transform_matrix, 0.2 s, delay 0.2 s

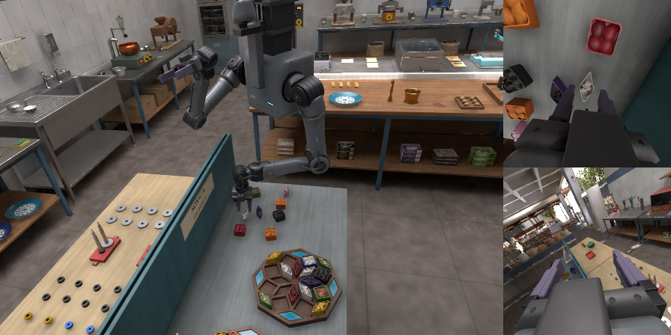R 502 -1 776, 95 30 -8, 27 -93 -26, 94. L 306 84 75, 0 0 -100, 70 -72 0, 45. Base. Camera 954 1166 1143, -46 -70 -55, -80 59 -8
right matrix: 0.151 0.272 0.950 0.502 -0.229 -0.926 0.301 -0.001 0.962 -0.263 -0.077 0.776; gripper: 0.094
left matrix: 0.717 0.698 0.000 0.306 0.698 -0.717 0.001 0.084 0.001 -0.001 -1.000 0.075; gripper: 0.045
base: 0.000 0.000 0.000

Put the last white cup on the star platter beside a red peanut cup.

left matrix: 0.716 0.698 0.000 0.306 0.698 -0.716 0.001 0.084 0.001 -0.001 -1.000 0.047
